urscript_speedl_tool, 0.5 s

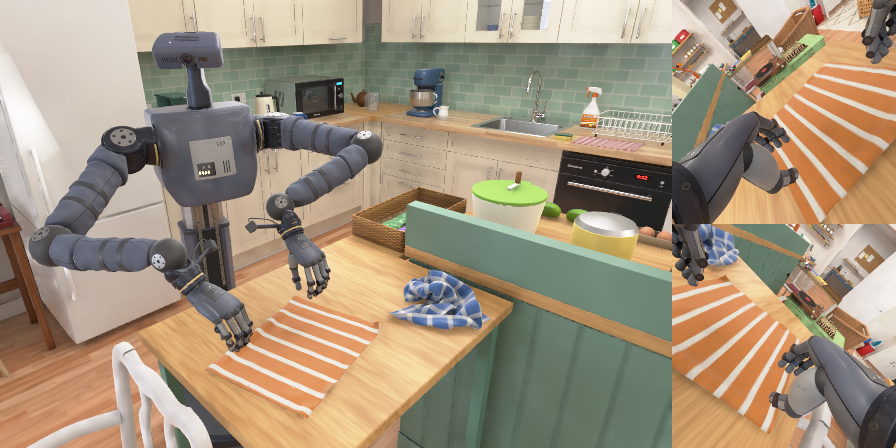R -228 601 789, 12 99 0, 90 -10 -42, 39, tips 14 18 124, 21 74 126, 4 72 125, -13 74 122, -28 75 110. L -88 599 976, 3 99 -10, -66 10 74, 41, tips 14 -19 124, 22 -75 126, 4 -75 126, -13 -73 122, -27 -76 109. Base. Camera 679, -1 40 92, 100 2 0

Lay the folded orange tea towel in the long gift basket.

speedl(in_tool([0.024, -0.007, 0.002, 0.00, -0.03, 0.35]), a=5) # right
rq_move(137) # right
set_thumb([0.000, 0.002, 0.002]) # right
set_index([0.000, -0.003, -0.001]) # right
set_middle([0.000, 0.000, 0.000]) # right
set_ring([0.000, 0.003, -0.001]) # right
set_little([0.000, 0.006, 0.000]) # right
speedl(in_tool([0.003, -0.088, 0.005, -0.05, 0.07, 0.65]), a=5) # left
rq_move(137) # left
set_thumb([0.002, -0.001, 0.001]) # left
set_index([-0.002, 0.002, 0.000]) # left
set_middle([0.000, 0.000, 0.000]) # left
set_ring([0.000, -0.007, -0.001]) # left
set_little([0.000, -0.003, 0.000]) # left
set_base([0.000, 0.000, 0.000])
